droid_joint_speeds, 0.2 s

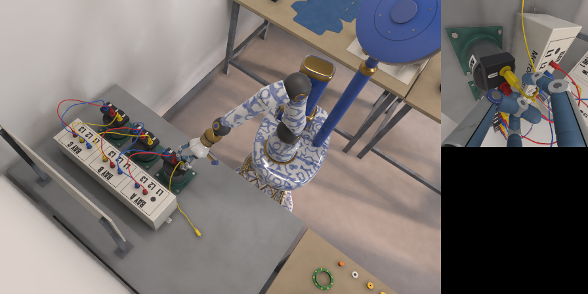R joints 30 6 -25 133 80 11 -89, 363 -355 190, 48 -42 -77, 59 -50 64, 33, tips 0 28 102, 20 11 147, -20 12 146. Torso joints 512. Base. Camera 919 -49 1488, -47 -13 -87, -41 91 8

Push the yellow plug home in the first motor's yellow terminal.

[0.01, 0.00, 0.01, 0.01, 0.10, -0.01, -0.11, 0.76, 0.000, 0.000, 0.000, 0.000, 0.000, 0.000, 0.000, 0.000, 0.000, 0.000, 0.000, 0.000, 0.00]
